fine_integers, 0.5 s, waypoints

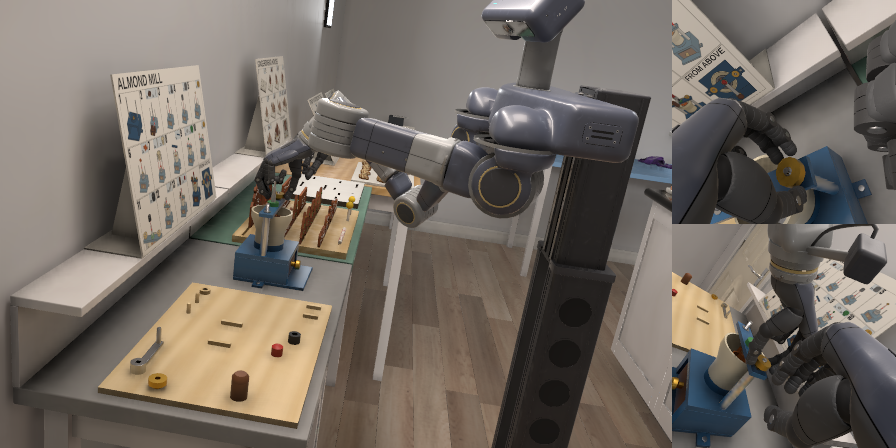R 471 -283 216, 22 48 -85, 31 79 53, 20, tips 15 30 124, 21 64 125, 4 64 125, -12 65 122, -28 67 109. L 516 -174 180, 0 0 -100, -99 -14 0, 29, tips 15 -25 124, 24 -69 125, 6 -69 125, -10 -40 66, -21 -39 59. Base. Camera 272 1210 549, 7 -95 -29, -99 -11 13
47089,-28326,21632,5446,28500,8046,1954,1460,2968,12411,2099,6443,12548,406,6401,12545,-1241,6464,12175,-2762,6684,10938,51622,-17419,17956,-23671,20633,-37,2919,1526,-2501,12438,2381,-6901,12521,594,-6938,12547,-982,-3997,6625,-2136,-3914,5922,0,0,0

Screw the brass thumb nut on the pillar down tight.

47106,-28289,21633,5447,28503,8027,1974,1465,2937,12418,2095,6437,12474,409,6480,12471,-1243,6458,12177,-2757,6739,10917,51639,-17396,17950,-23667,20643,-31,2185,1523,-2645,12461,2387,-6328,12522,592,-6137,12551,-988,-4015,6627,-2115,-3915,5925,-20,-12,-4
